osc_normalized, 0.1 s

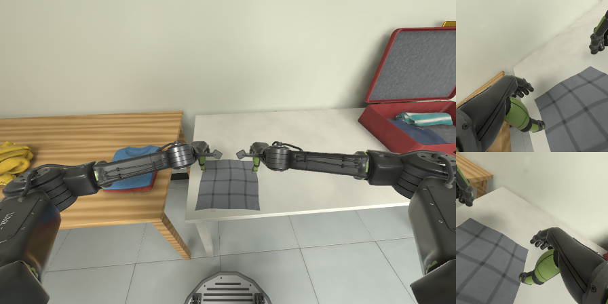R 546 -105 111, 17 13 -98, 99 -2 17, 71, tips 15 4 125, 21 90 126, 4 90 125, -13 91 122, -28 93 108. L 550 95 113, 16 -12 -98, -99 3 -17, 72, tips 15 -4 125, 21 -90 126, 4 -90 126, -12 -90 122, -28 -92 108. Base. Head 0 46. Camera 104 0 625, 69 0 -72, 0 -100 0

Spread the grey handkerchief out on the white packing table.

[-0.037, -0.003, -0.069, -0.013, 0.040, -0.004, -0.66, 0.000, -0.015, 0.000, 0.000, 0.018, 0.000, 0.000, 0.018, 0.000, 0.006, 0.021, 0.000, -0.002, 0.018, -0.001, -0.042, -0.004, -0.074, 0.013, 0.043, 0.002, -0.67, 0.000, 0.015, 0.000, 0.000, -0.017, 0.000, 0.000, -0.016, 0.000, 0.000, -0.017, 0.000, 0.000, 0.000, 0.000, 0.000, 0.000, 0.000, 0.000, 0.000]
